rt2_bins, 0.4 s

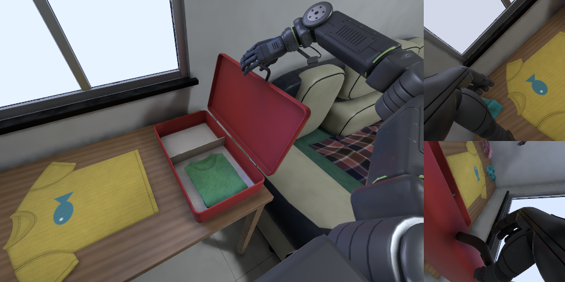R 584 -437 364, 61 5 -79, 0 100 6, 55, tips 13 6 104, 18 73 105, 3 73 105, -11 74 102, -23 75 92. L 436 353 349, 0 0 -100, -100 0 0, 81, tips 13 10 103, 18 -89 104, 3 -90 105, -11 -90 102, -24 -88 86. Base. Head -28 45. Camera 125 -39 630, 62 -33 -71, -47 -88 0

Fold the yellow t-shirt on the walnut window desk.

0 129 124 128 129 128 128 33 128 124 128 128 133 128 128 133 128 128 133 128 128 132 126 128 128 128 128 128 128 0 128 128 128 128 128 128 128 128 128 128 128 128 128 128 128 128 128 128 128 128
